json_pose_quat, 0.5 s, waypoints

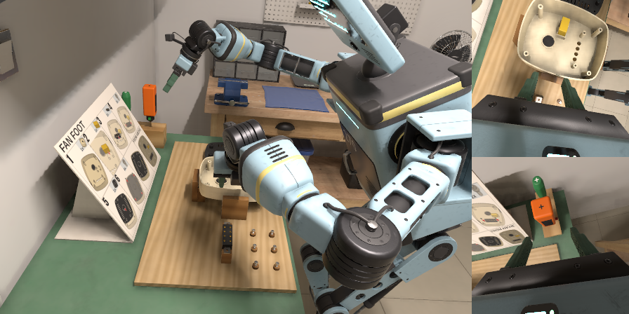R 674 -345 1035, 52 -4 -85, -8 -100 0, 76. L 475 108 940, 0 -50 -87, -100 -1 1, 47. Base. Camera 572 849 1450, -11 -86 -50, -99 8 9
{"right": {"position": [0.674, -0.345, 1.035], "rotation": [0.010, 0.961, -0.041, 0.272], "gripper": 0.076}, "left": {"position": [0.475, 0.108, 0.940], "rotation": [0.184, 0.688, -0.678, 0.182], "gripper": 0.047}, "base": [0.000, 0.000, 0.000]}

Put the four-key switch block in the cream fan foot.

{"left": {"position": [0.488, 0.210, 0.896], "rotation": [0.187, 0.665, -0.702, 0.173]}}
